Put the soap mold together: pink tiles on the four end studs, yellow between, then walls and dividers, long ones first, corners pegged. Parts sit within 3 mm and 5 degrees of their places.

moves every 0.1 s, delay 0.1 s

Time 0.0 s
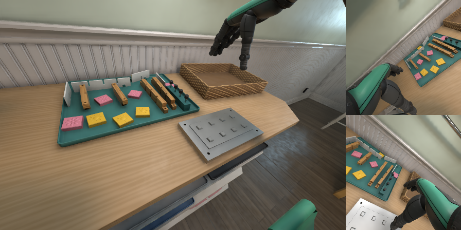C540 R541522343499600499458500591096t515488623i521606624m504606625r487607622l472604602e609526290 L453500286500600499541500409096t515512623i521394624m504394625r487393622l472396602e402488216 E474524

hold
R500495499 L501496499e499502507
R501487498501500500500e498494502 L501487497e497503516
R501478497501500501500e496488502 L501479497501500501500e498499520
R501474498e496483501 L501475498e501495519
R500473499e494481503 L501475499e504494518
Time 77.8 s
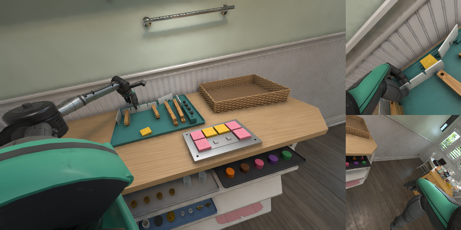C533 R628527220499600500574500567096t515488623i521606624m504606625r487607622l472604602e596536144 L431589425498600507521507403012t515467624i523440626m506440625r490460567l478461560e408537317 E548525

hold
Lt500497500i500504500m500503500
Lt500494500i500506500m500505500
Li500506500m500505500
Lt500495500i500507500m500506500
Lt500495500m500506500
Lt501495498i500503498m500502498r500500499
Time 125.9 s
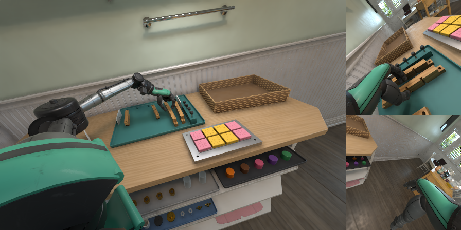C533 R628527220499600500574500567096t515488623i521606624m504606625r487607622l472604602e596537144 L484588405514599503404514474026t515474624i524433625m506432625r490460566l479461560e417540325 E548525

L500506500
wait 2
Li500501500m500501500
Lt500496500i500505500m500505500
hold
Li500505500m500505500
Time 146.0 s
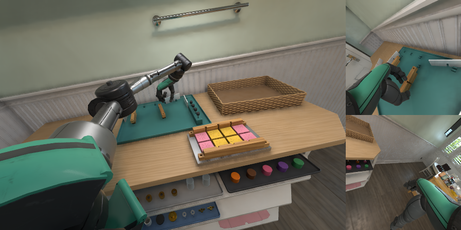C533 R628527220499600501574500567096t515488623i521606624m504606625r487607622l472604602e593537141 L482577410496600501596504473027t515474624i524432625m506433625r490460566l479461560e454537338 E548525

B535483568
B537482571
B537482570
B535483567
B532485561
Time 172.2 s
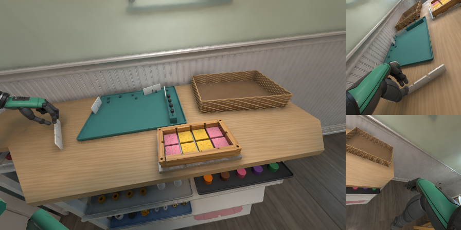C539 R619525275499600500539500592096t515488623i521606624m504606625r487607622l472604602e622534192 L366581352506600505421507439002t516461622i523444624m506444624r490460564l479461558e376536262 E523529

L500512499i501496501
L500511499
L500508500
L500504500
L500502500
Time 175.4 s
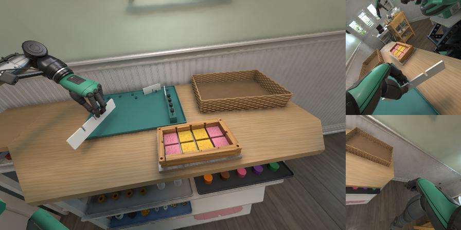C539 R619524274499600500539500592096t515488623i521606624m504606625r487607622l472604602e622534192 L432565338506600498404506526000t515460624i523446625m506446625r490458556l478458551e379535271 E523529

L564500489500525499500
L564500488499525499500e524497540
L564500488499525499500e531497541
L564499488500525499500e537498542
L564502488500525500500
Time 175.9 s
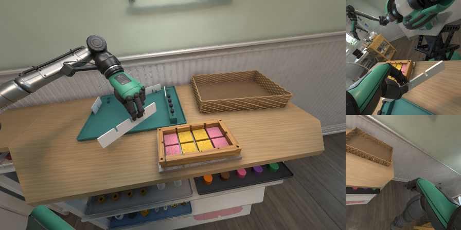C539 R619525275499600500539500592096t515488623i521606624m504606625r487607622l472604602e622534192 L471566331504600494430507571000t515460624i523446625m506446625r490458556l478458551e396535297 E523529

L564500489500525500500
L564499488500525499500
L563499488500525499500e562497530
L560503488500524500500e564496523
L555507489500521500500e562499516
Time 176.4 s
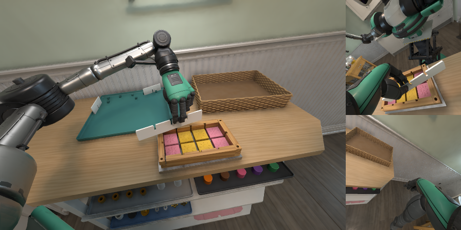C539 R619525275499600500539500592096t515488623i521606624m504606625r487607622l472604602e622534192 L502566325501600492467508594000t515460624i523446625m506446625r490458556l478458551e421535313 E523529

L542511492500516500500e549502509
L524513495500510499500
L510510498501504499500
hold
hold
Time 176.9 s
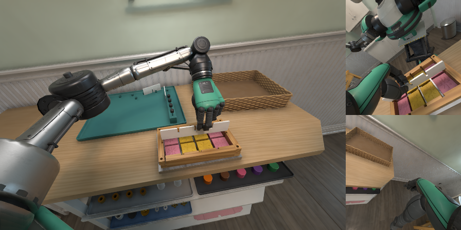C539 R619525275499600500539500592096t515488623i521606624m504606625r487607622l472604602e622534192 L518572322500600492488508599000t515460624i523446625m506446625r490458556l478458551e443536317 E523529

L500500500
hold
L500500499
L499501498499499500500
L499502498
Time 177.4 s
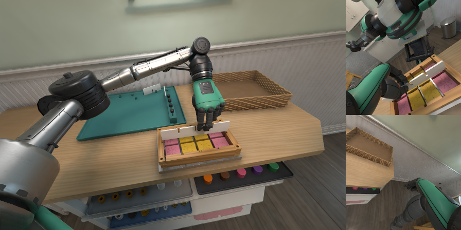C539 R619525275499600500539500592096t515488623i521606624m504606625r487607622l472604602e622534192 L518572322500600492487507599000t515460624i523446625m506446625r490458556l478458551e443536317 E523529

L499503499
L500503500
L500503500
L500505500
L500508500
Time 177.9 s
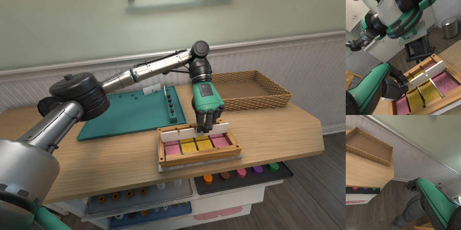C539 R619525275499600500539500592096t515488623i521606624m504606625r487607622l472604602e622534192 L517574322500600492486508599000t515460624i523446625m506446625r490458556l478458551e443537318 E523529

L500510499t501484494r500499499
L499511499
L499511500
L500510500
L500509500
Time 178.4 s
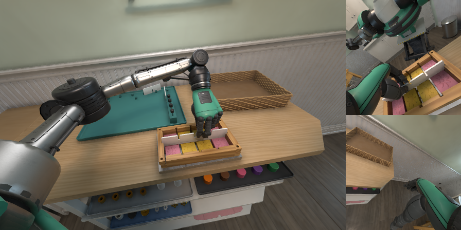C539 R619525275499600500539500592096t515488623i521606624m504606625r487607622l472604602e622534192 L517580321500600492486508599000t515460624i523446625m506446625r490457556l478458551e442540317 E523529

L500506500
L500503500
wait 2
Lt501492497i499504498m500504498
Lt500499500i500500501m500501500
Lt500501500i500499500m500499500
Lt500502500i500498500m500498500
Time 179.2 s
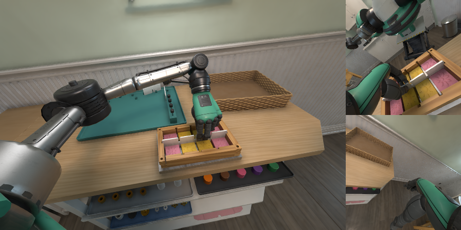C539 R619525275499600500539500592096t515488623i521606624m504606625r487607622l472604602e622534192 L518582321500600492486508599001t515461624i523445626m506445625r490457556l478458551e442541317 E523529

Lt500502500i500498499m500497500
Lt500502500i500497500m500497500
Lt500505500i500495500m500495500r500501504l500501503
Lt500505500
Lr500502507l501502506
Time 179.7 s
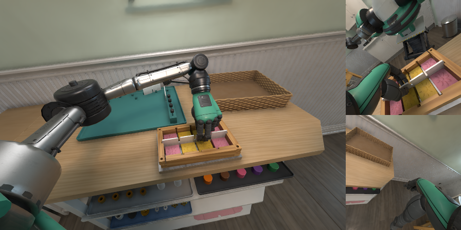C539 R619525275499600500539500592096t515488623i521606624m504606625r487607622l472604602e622534192 L517582321500600492486508599011t514466624i523440625m506439625r490458558l478459553e442541317 E523529

Li500498500r500501504l500501503
L500496500r500500502l500500503
L500491500r500500502l500500502e500493500
L498483503500498500500
L496475507500496499500r500500502
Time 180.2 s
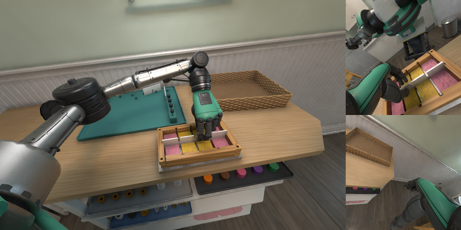C539 R619525275499600500539500592096t515488623i521606624m504606625r487607622l472604602e622534192 L517580322500600492486508599014t514468624i523438625m506438625r490459563l478460558e442540317 E523529

L491476519500489498500r500500502l501500501
L484487537501480497500
L479496550501473496500e477497497
L475499557502469496500r500501501l500501501e476497496
L474499560503467496500e478498495
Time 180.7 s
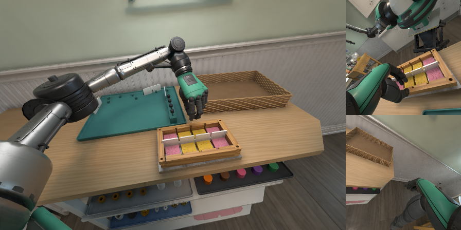C539 R619525275499600500539500592096t515488623i521606624m504606625r487607622l472604602e622534192 L510572340507600494454509588014t514468624i523438625m506438625r490459565l479460559e435537317 E523529

L474500560504466497500
L474500560505466497500
L475500560505466498500
L475500560505466498500
L476500560506467499500
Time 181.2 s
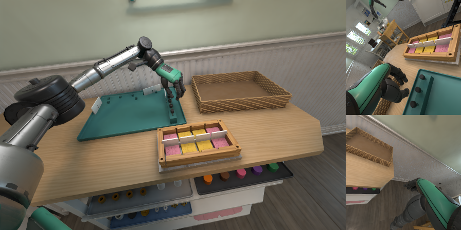C539 R619525275499600500539500592096t515488623i521606624m504606625r487607622l472604602e622534192 L497572374512599507411508544014t514468624i523438625m506438625r490460566l478461560e427537315 E523529

L477501557506468500500e503495501
L480501553506470500500e506494502
L484505541505477500500
L491510525503486500500
L497509512502493500500
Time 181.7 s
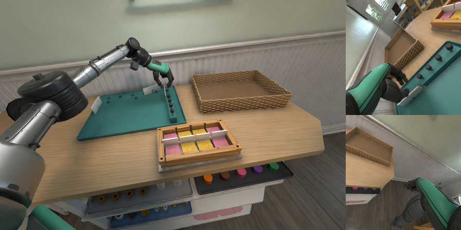C539 R619525274499600500539500592096t515488623i521606624m504606625r487607622l472604602e622534192 L486573401506598519400507495014t514468624i523438625m506438625r490460566l478461560e429535315 E523529

L499504504502498501500
L500501500
L501500499
hold
Lt501498500
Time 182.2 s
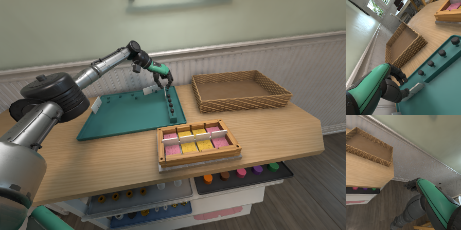C539 R619525275499600500539500592096t515488623i521606624m504606625r487607622l472604602e622534192 L485575402505598521401507491014t514468624i523438625m506438625r490460566l478461560e430536316 E523529

Lt501493498i500503499m500502499r500499499l501500499
L499500500t501498500i500501500m500501500r500499500l501500500
L498501501500499500500t501495498i500503499m500502499r500500499l500500499
L498505502t501493498i499504499m500504499r500500497l500500497
L499510501t500503501i500500501m500500501r500500501l500500501
L500513500l500500501
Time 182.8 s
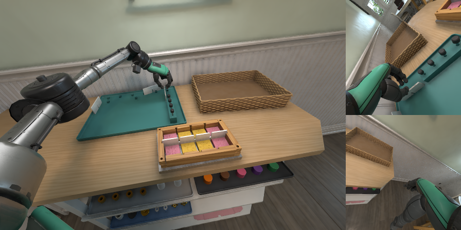C539 R619525275499600500539500592096t515488623i521606624m504606625r487607622l472604602e622534192 L485577403505598521401507490005t516461623i523441624m506441624r490460565l479461558e430536316 E523529

L500514500t499507502r500500502
L500514500
L500513500
L500510500
L500506499
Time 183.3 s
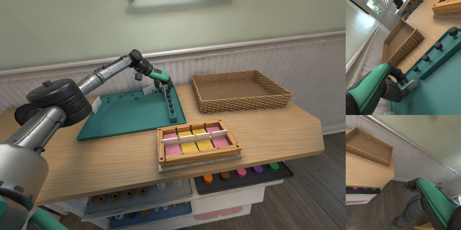C539 R619525275499600500539500592096t515488623i521606624m504606625r487607622l472604602e622534192 L485584403505598521401507490012t515467624i523440626m506440625r490460566l478461559e430539316 E523529

L500503499
hold
hold
hold
Lt500495500i500506500m500505500
hold
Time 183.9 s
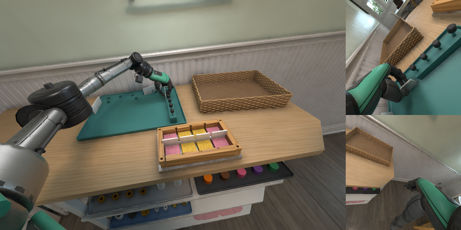C539 R619525275499600500539500592096t515488623i521606624m504606625r487607622l472604602e622534192 L485586403505598521401507490012t515467624i523440626m506440625r490460566l478461559e430540315 E523529

Lt500495500i500507499m500506500
Lt500495500i500506499m500506500
Lt500498500i500504500m500503500
Lt500493498i499503499m500502498r500500499
Lt501486494i498506497m500504496r500500497l501500497
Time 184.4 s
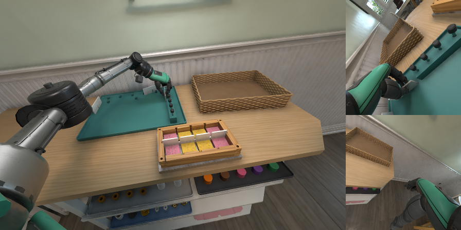C539 R619525275499600500539500592096t515488623i521606624m504606625r487607622l472604602e622534192 L485586403505598521401507490001t515463625i524447626m506446626r490460566l478461559e430540315 E523529

Lt502482492i498508496m499507495
L500497500t502484493r500500497l501499497
L500492500t502484494i498509496m499509496r500500497l501499497
L500481500
L500468499r500500497l500500498
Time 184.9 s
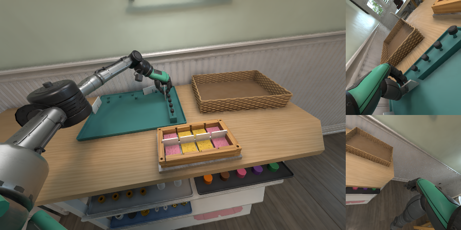C539 R619525275499600500539500592096t515488623i521606624m504606625r487607622l472604602e622534192 L485584403505598521401507490000t515461624i524447625m506446625r490460561l479460555e430540315 E523529

L501460498r500500497l500500498e501481500
L502459496e500480498
L506467487r500499497l500499498e488486495
L513480473e472493490
L521491459500499500500
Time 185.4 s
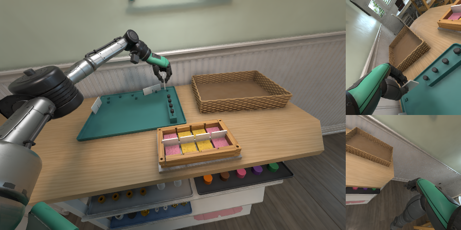C539 R619525275499600500539500592096t515488623i521606624m504606625r487607622l472604602e622534192 L487565399504598522401506490000t515461624i523447625m506447625r490459558l479460552e428532315 E523529

L526496447
L529498441500500499500i498508497r499499499l500499499
L530499440
L531500441499500499500e485496491
L531500441i498509497r500498499e488494492
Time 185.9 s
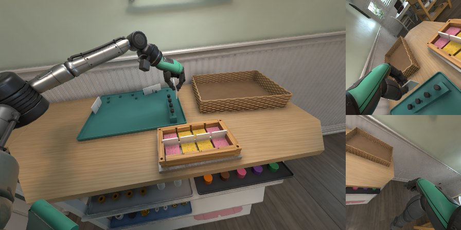C539 R619525275499600500539500592096t515488623i521606624m504606625r487607622l472604602e622534192 L501563369504597523401507489000t515461624i523447625m506447625r490458556l478458551e411531308 E523529

L530499441e493494495
L530500441499499500500
L530500440
L530499440
L528501444500500499500
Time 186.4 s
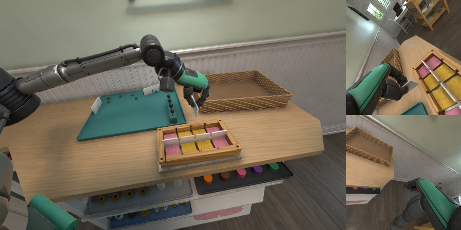C539 R619525275499600500539500592096t515488623i521606624m504606625r487607622l472604602e622534192 L519563334504597522401507488000t515461624i523447626m506447625r490457556l478458551e410527307 E523529

L525506450e515491507
L519510462
L511512478
L505511490
hold
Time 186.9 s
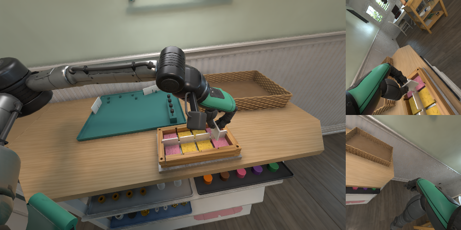C539 R619525275499600500539500592096t515488623i521606624m504606625r487607622l472604602e622534192 L527568317504597522401507488000t515461624i523447626m506447625r490457556l478458551e416525309 E523529

hold
hold
L499501499499498499500
L498504498498497497500
L498508499
L499510499t503483494m500507497
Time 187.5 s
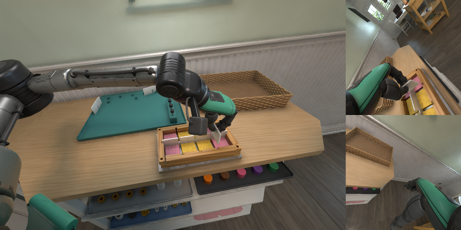C539 R619525275499600500539500592096t515488623i521606624m504606625r487607622l472604602e622534192 L527570316507598521402510485000t515461624i523447626m506447625r490457556l478458551e415527309 E523529

L500508500
L500505500
L500503500
L500504500
L500507500
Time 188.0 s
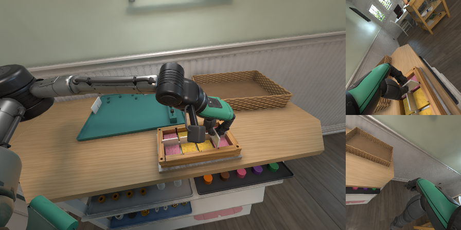C539 R619525275499600500539500592096t515488623i521606624m504606625r487607622l472604602e622534192 L527574316507598520402510485000t515461624i523447626m507446625r490457556l478458551e415528309 E523529

L500509499
L500510499
L499511500
L499511500
L500511500
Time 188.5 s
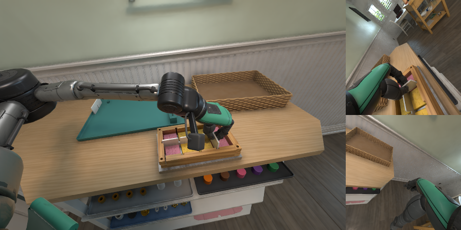C539 R619525275499600500539500592096t515488623i521606624m504606625r487607622l472604602e622534192 L527579316507598520402510485000t515460624i523447626m507446625r490457556l478458551e415530310 E523529

L500508500
L500504500
hold
hold
Lt502488496i499507497m499506497
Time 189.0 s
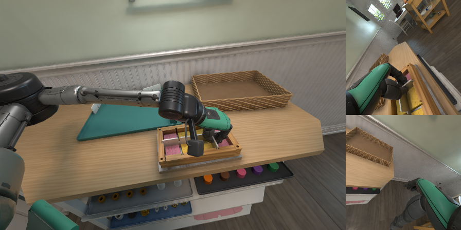C539 R619525275499600500539500592096t515488623i521606624m504606625r487607622l472604602e622534192 L527582316507598520402510485000t515460624i523447626m507446625r490457556l478458551e415532310 E523529

Lt501496499i500502499m500502499
Lt500501500i500499500m500499500
Lt500501500i499499500
Lt500502500i499498500m500498500
Lt500502500i500498500m500497500
Lt500506500i500493500m500494500r500501501l500501501
Lm500494500r500501502
Lt500503500m499496500r500502506l501502505
